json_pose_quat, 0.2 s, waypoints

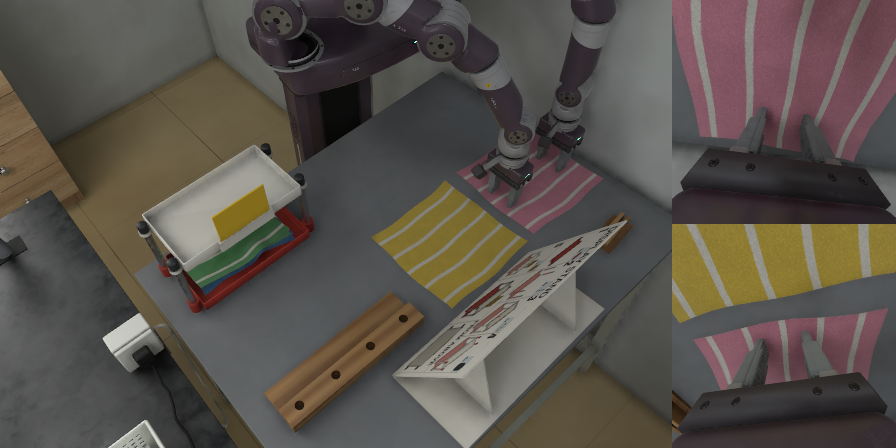R 394 143 14, 0 1 -100, -100 -10 0, 47. L 380 311 13, 0 0 -100, -99 -11 0, 47. Base. Camera 981 -606 1122, -54 27 -80, 54 84 -8
{"right": {"position": [0.394, 0.143, 0.014], "rotation": [0.002, -0.741, 0.671, 0.002], "gripper": 0.047}, "left": {"position": [0.380, 0.311, 0.013], "rotation": [0.000, 0.745, -0.667, 0.000], "gripper": 0.047}, "base": [0.000, 0.000, 0.000]}

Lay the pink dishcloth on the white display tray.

{"right": {"position": [0.394, 0.144, 0.012], "rotation": [0.003, -0.741, 0.671, 0.001], "gripper": 0.042}, "left": {"position": [0.380, 0.311, 0.011], "gripper": 0.044}}
